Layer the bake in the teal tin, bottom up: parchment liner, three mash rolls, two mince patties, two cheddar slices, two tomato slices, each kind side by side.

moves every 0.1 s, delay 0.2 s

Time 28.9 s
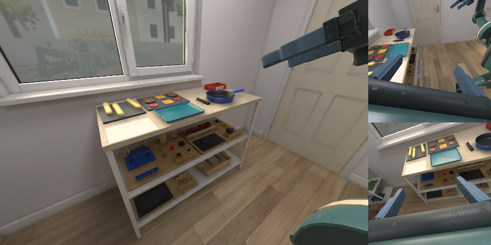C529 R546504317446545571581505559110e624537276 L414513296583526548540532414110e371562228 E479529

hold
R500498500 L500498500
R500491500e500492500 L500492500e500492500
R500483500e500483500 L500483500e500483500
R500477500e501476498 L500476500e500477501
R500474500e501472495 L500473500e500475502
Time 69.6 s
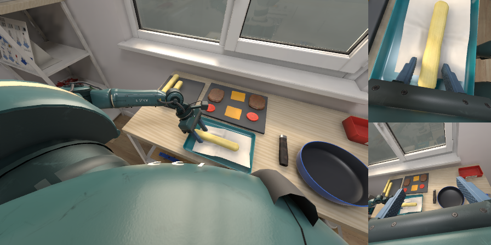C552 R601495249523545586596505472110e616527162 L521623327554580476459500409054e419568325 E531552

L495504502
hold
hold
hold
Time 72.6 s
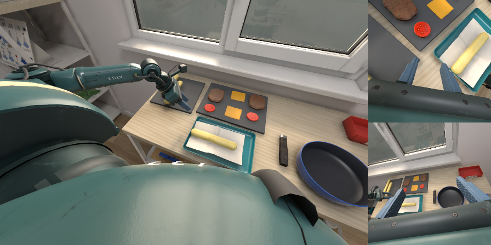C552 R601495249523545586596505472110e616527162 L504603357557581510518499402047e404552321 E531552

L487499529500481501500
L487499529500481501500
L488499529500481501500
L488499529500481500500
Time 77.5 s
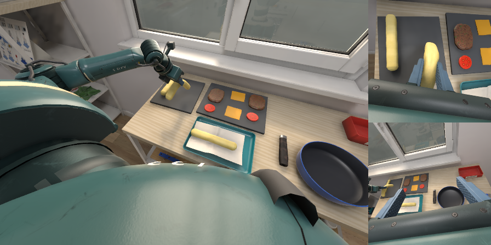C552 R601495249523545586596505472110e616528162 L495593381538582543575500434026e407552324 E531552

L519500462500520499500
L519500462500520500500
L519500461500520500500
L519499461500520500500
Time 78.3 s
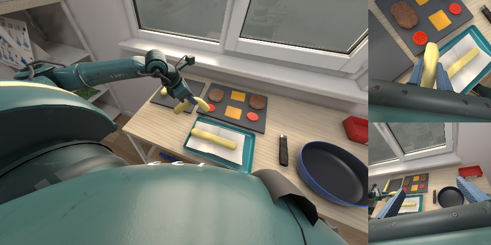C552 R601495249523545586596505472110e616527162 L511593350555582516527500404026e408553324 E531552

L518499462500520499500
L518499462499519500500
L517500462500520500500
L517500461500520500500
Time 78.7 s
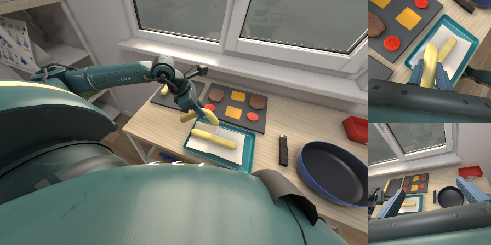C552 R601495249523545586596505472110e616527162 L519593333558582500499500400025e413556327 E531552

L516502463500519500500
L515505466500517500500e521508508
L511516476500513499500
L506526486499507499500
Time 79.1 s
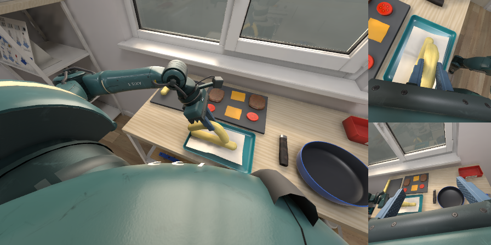C552 R601495249523545586596505472110e616527162 L526593317555582484471500404025e422561330 E531552

L502532494499503500500
L501531498
L500530500
L500529501
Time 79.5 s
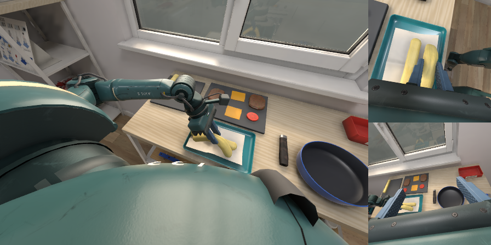C552 R601495249523545586596505472110e616527162 L529603310552582476459500409025e426565330 E531552

L500528500
L500525500
L500520500
L500514500
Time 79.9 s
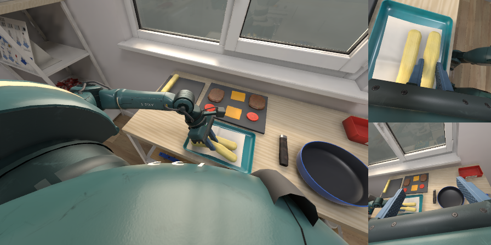C552 R601495249523545586596505472110e616527162 L529615310552582476459500409025e426570328 E531552

L500507501
L500502500500499500512
hold
hold
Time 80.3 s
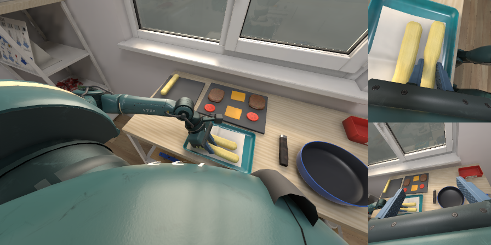C552 R601495249523545586596505472110e616527162 L529622310552582476459500409025e426572326 E531552

hold
hold
hold
hold
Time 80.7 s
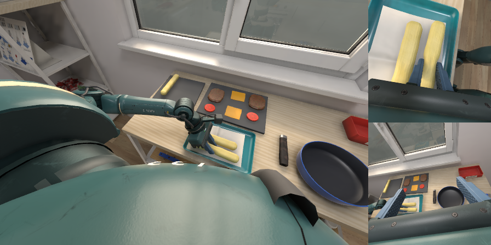C552 R601495249523545586596505472110e616527162 L529622310552582476459500409025e426572326 E531552

hold
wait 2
L500485500
L499469502500500500510
L496456508500498500500
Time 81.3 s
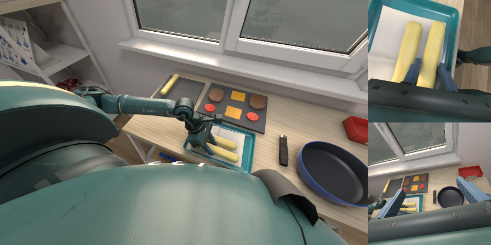C552 R601495249523545586596505472110e616527162 L529622310552582476459500409037e426572326 E531552

L493454516500494500500
L488463528500488500500
L483476539500484500500
L480490545500481500500
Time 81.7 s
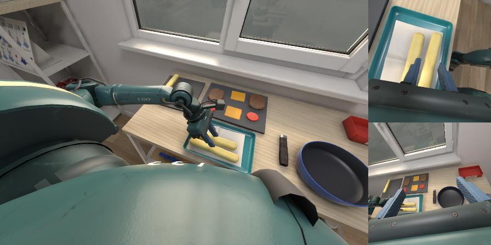C552 R601495249523545586596505472110e616527162 L528606314554582479463500407037e424566329 E531552

L480497547500480500500
L481501547500481500500
L481501546500481500500e485487494
L480501546500481500500
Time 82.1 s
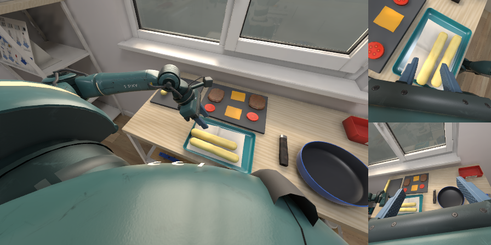C552 R601495249523545586596505472110e616527162 L520599331557582493488500401047e414559327 E531552

L479501546501481500500
L479502547501480500500
L479501547500480499500
L479501546500481499500
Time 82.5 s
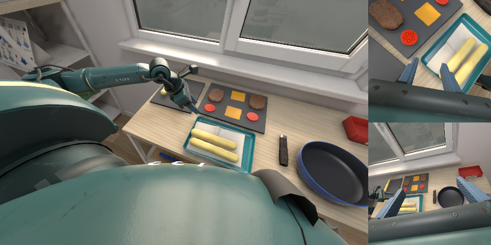C552 R601495249523545586596505472110e616527162 L512600350557581509516500401047e409555324 E531552

L479500546500481500500
L479501546500481500500
L479501546501481500500
L478501546501480500500
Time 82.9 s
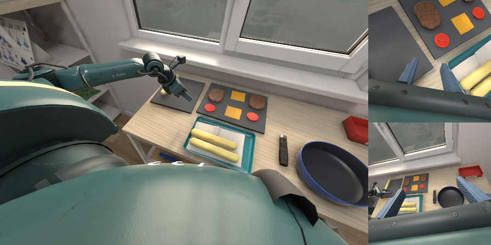C552 R601495249523545586596505472110e616527162 L503600370553581525543500410047e407553323 E531552

L478500546500480500500
L478500546500481500500
L478501545500481500500
L478501545501480500500
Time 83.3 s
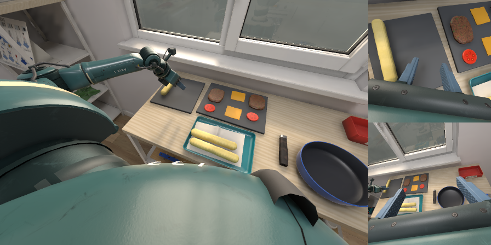C552 R601495249523545586596505472110e616527162 L494600389544581539566500425047e408554324 E531552

L478502545501481500500
L480506541501483500500
L482510535500485500500e515502508
L488514523500489500500e512503506
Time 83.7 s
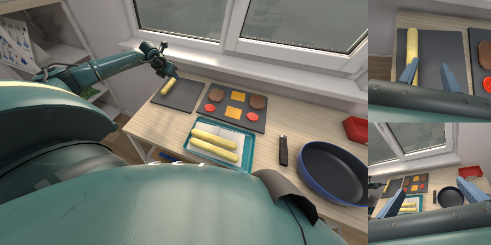C552 R601495249523545586596505472110e616527162 L485601408532580550584500446047e414556327 E531552

L494514512
L499511503501498500500
hold
hold
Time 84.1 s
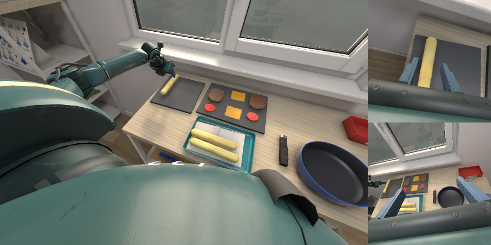C552 R601495249523545586596505472110e616527162 L479606418524580554592500460047e419558330 E531552

hold
L499510497499500500500
L499520495
L499526494
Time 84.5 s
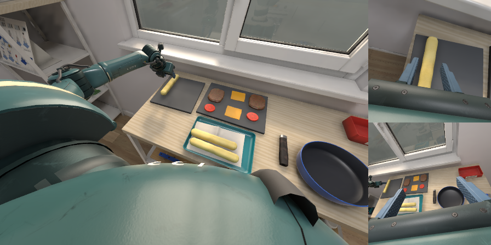C552 R601495249523545586596505472110e616527162 L479607418524580555592500460047e419558330 E531552

L499524496500499500500
L500521498
L501517499
L501510500
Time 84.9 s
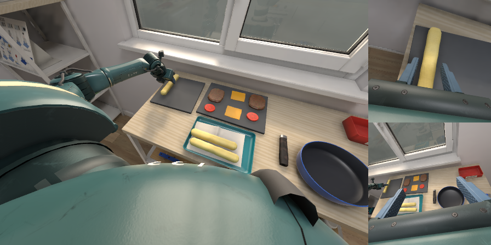C552 R601495249523545586596505472110e616527162 L479616416523581555592500461047e419561328 E531552

hold
hold
L500500499500500500478
hold
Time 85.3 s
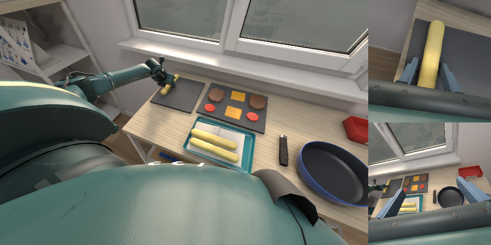C552 R601495249523545586596505472110e616527162 L479620416523580555592500461047e420563328 E531552

L499500500
hold
hold
L500500500500500500497
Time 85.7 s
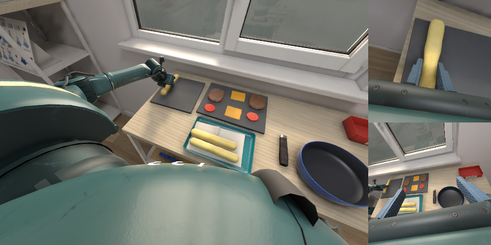C552 R601495249523545586596505472110e616527162 L479620416523580555592500461027e420563328 E531552

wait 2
L500492500
L500482500
L500469501
L501461500
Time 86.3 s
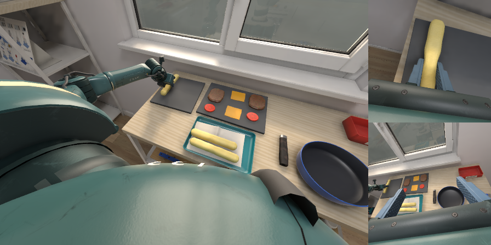C552 R601495249523545586596505472110e616527162 L479620416523581555592500461026e420563328 E531552

L501454499500501500500
L503454496500503500500
L511462485500508500500
L520474474500514500500
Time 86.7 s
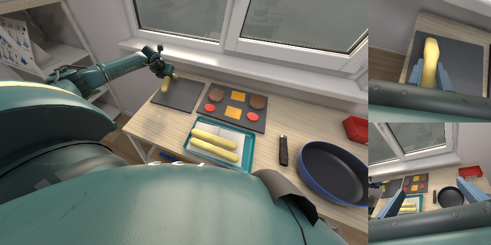C552 R601495249523545586596505472110e616527162 L479605416523580555592500461026e417558329 E531552

L526486466500518500500
L527495464500520500500
L527499464500520500500
L527500464500520500500
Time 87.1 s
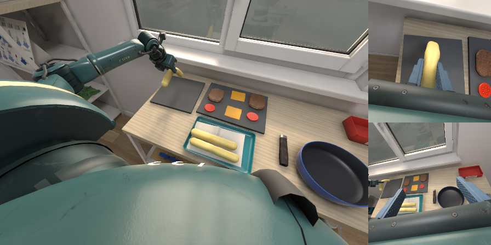C552 R601495249523545586596505472110e616527162 L486593407532580550584500446026e414554328 E531552

L527500463500520500500
L527500462500520500500
L527499463500520500500
L527499463500520499500
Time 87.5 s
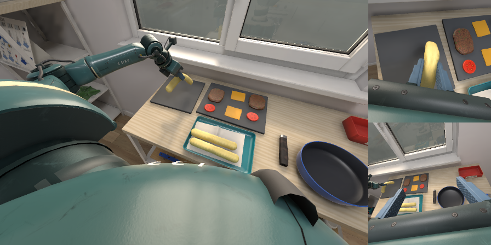C552 R601495249523545586596505472110e616527162 L497593392545581539565500424026e412554327 E531552

L526500463500520499500e505500503
L525500463500520500500
L525499464500520500500
L525499463500519500500
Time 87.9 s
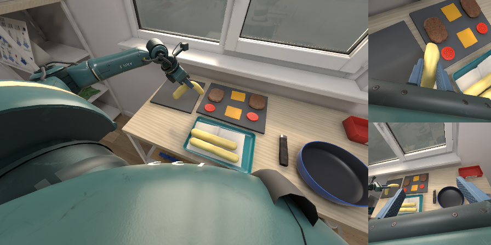C552 R601495249523545586596505472110e616527162 L508593376554580524540500409026e413555327 E531552

L525499463500519500500
L525499463500520500500
L525500463500520500500
L525500463500520500500
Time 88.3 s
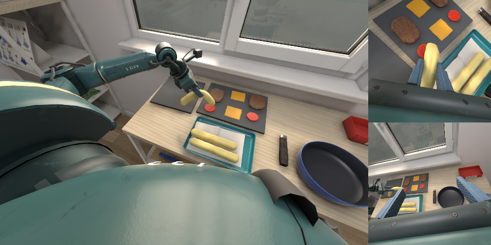C552 R601495249523545586596505472110e616527162 L519593361559581508513501401026e417557329 E531552

L524499462500520499500
L524499463500519499500
L523502464500519500500
L521506467500518500500
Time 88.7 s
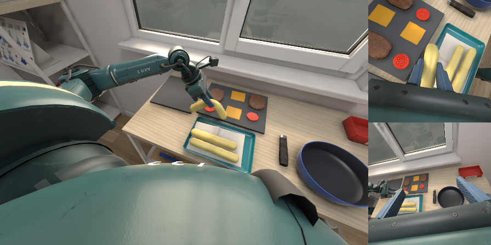C552 R601495249523545586596505472110e616527162 L529593346559581491484501401026e425560332 E531552

L515516477499512500500
L509527487499507500500
L503532495
L501531499
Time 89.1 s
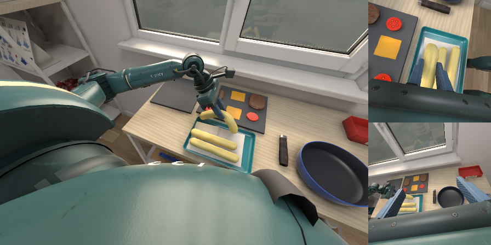C552 R601495249523545586596505472110e616527162 L538596332555581477461500408026e434564334 E531552

L500530500
L500529500
L500528500
L500525500
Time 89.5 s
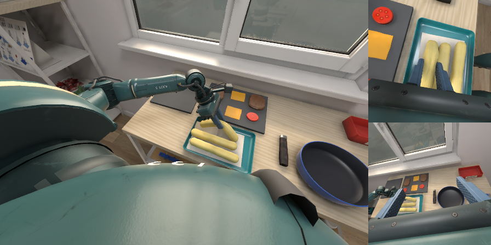C552 R601495249523545586596505472110e616527162 L539610331554581475459500409026e436569331 E531552

L500520500
L500514500
hold
L500502500500500500511
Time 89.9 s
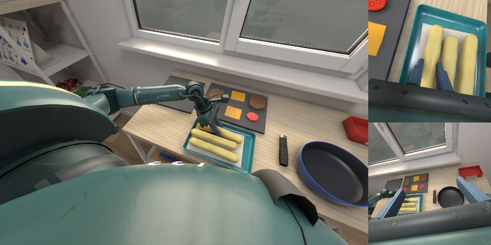C552 R601495249523545586596505472110e616527162 L539620331554581475459500409026e436573329 E531552

hold
hold
hold
hold
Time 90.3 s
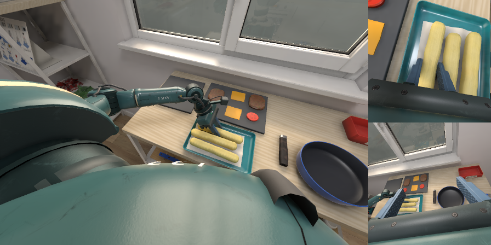C552 R601495249523545586596505472110e616527162 L539622331554580475459500409036e436574329 E531552

hold
L499485500
L499468500
L500454501
L500449500
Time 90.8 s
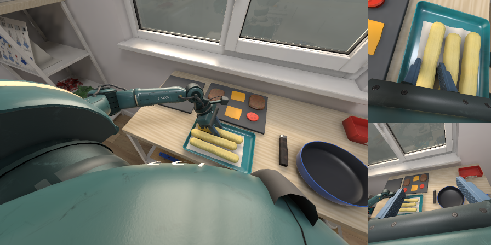C552 R601495249523545586596505472110e616527162 L539620331554580475459500409037e436573329 E531552

L500450500
L499456499
L500467500
L500478500
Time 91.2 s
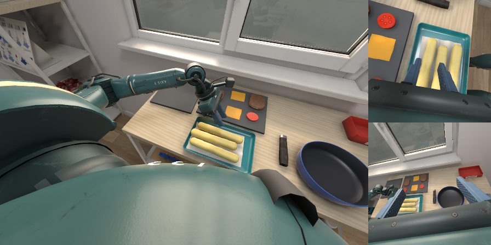C552 R601495249523545586596505472110e616527162 L539600331554580476459500409037e436566333 E531552

L500488500
L500496500
L500500500501500500500
hold
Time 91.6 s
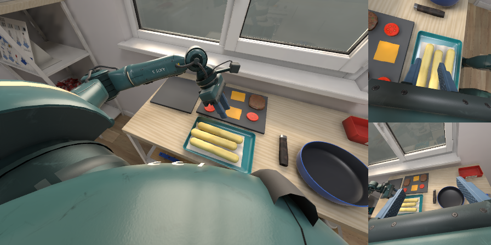C552 R601495249523545586596505472110e616527162 L539589331554580475459500409037e436562335 E531552

hold
hold
B500500494
B500500483
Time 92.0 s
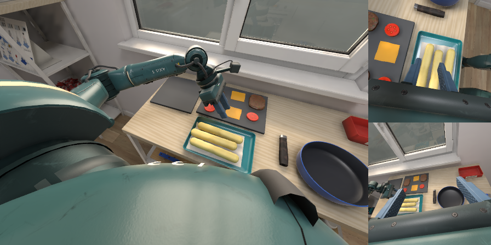C552 R601495249523545586596505472110e616527162 L539589331554581476459501409037e436562335 E531552

B499499470
B499498458
B499498447
B499498438
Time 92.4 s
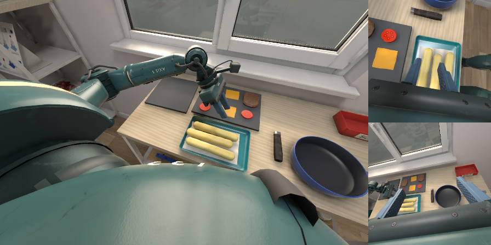C552 R601495249523546586596505472110e617527164 L539589331554581476459500409037e435562334 E531552

B499498431
B499498425
B498498421
B498498419
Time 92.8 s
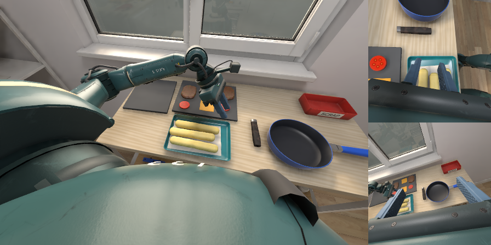C552 R601495249523545586596505472110e618527165 L539589331554581476459500409037e433562333 E531552

B498498420
B499498422
B499498426
B499498432
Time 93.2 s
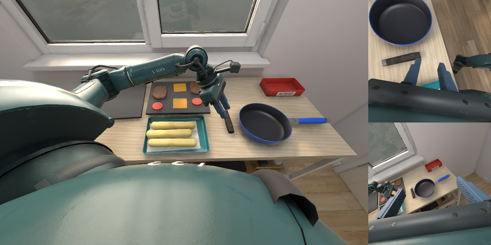C552 R601495249523545586596505472110e618527166 L539589331554581476459500409037e433562333 E531552

B499498440
B499498450
B499499461
B499499473
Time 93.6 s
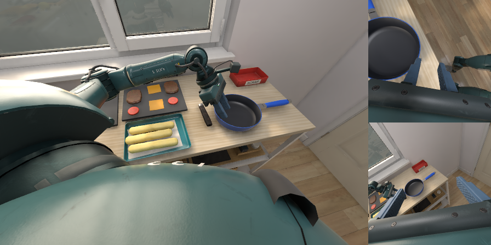C552 R601495249523545586596505472110e617527164 L539589331554581476459500409037e434562334 E531552

B500500484
hold
hold
hold
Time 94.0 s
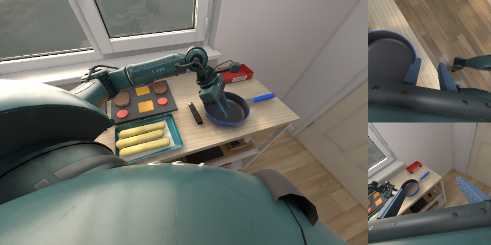C552 R601495249523545586596505472110e616527162 L539589331554581476459501409037e436562335 E531552

hold
hold
hold
L490501504499495501540
L479502509497489503540
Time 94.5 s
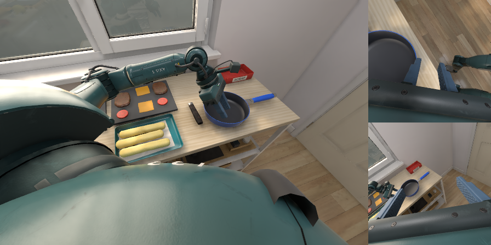C552 R601495249523545586596505472110e616527162 L539589331554581476459501409037e436562335 E531552

L470503514496484504540
L467505515495482505540
L465505515495482505540
L464504516496482505534
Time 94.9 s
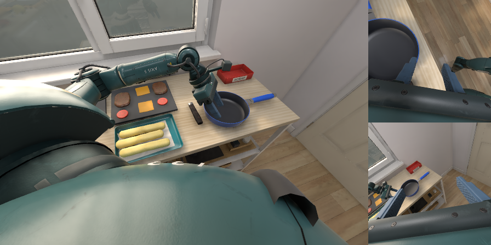C552 R601495249523545586596505472110e616527162 L531590334554582481472496404059e429561333 E531552

L464504516496481505500
L464505516495481505500
L464505515495481505500
L464504515495481505500
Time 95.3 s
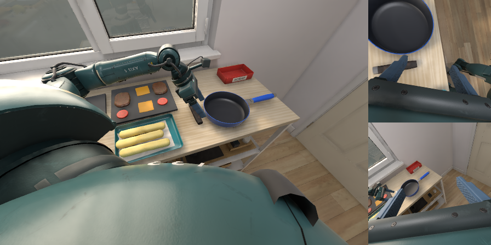C552 R601495249523545586596505472110e616527162 L517592341553584490499489401095e416556328 E531552

L464505515495482505500
L464505516495482505500
L464505516496481505500
L464504516496481505500
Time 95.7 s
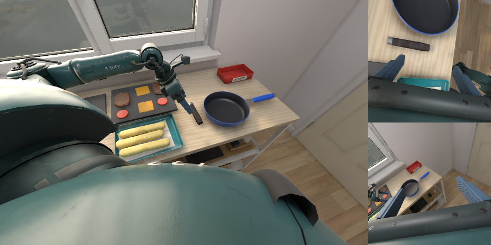C552 R601495249523545586596505472110e616527162 L501594347548587498527483405102e404550322 E531552

L463504515495481505500
L463504515495481505500
L463505516495481505500
L463505515495482506500
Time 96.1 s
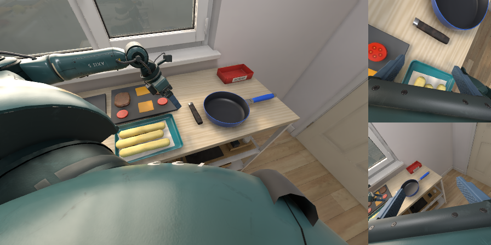C552 R601495249523545586596505472110e616527162 L486595354542591505553480417102e397543316 E531552

L463505515496482505500
L463504515496481505500
L462505515495481505500
L463505515495481505500
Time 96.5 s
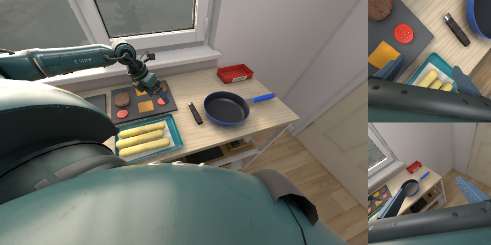C552 R601495249523545586596505472110e616527162 L470597360533594509574480436102e392537311 E531552

L462505515495481505500
L463504514496481506500
L463504514496482506500
L463504514496481505500
